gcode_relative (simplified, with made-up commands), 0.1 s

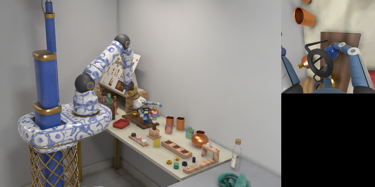R 537 56 62, 45 -24 -86, -75 43 -50, 94, tips 0 -111 126, 25 11 149, -25 11 149. Base. Camera -832 -1779 996, 55 77 -32, 82 -58 1

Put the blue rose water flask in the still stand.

G91 G1 X-0.3 Y-0.1 Z-1.1 A0.0 B0.0 C0.0 S79.3
